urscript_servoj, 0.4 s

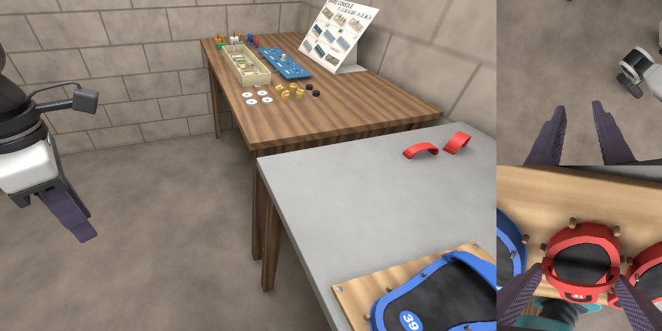R joints 74 111 -88 107 -54 102 -126, 160 -428 52, -35 58 -74, -86 -51 0, 97. L joints 108 85 -89 132 -76 103 12, 299 340 114, 0 -1 -100, -60 -80 1, 35. Torso joints 282. Base. Camera 151 23 439, 72 20 -66, 26 -96 0
servoj([1.2985, 1.9410, -1.5345, 1.8708, -0.9397, 1.7746, -2.1920]) # right
rq_move(61) # right
servoj([1.8859, 1.4866, -1.5550, 2.3109, -1.3178, 1.7917, 0.2074]) # left
rq_move(184) # left
set_torso([0.282])
set_base([0.000, 0.000, 0.0000])

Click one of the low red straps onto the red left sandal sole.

servoj([1.2974, 1.9420, -1.5344, 1.8724, -0.9400, 1.7726, -2.1923]) # right
rq_move(31) # right
set_base([0.000, 0.000, -0.0002])
